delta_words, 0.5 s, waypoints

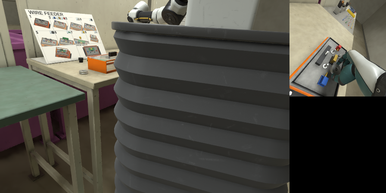R 26 132 1225, 0 100 0, 60 0 80, 20, tips 16 22 124, 15 70 125, 7 45 62, -10 43 56, -22 42 51. Base. Camera 1089, 2 38 92, 100 -6 0

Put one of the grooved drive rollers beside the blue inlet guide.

R down 13 close 15t502520494i503480495m500500500r500499500l500500500 B500500500
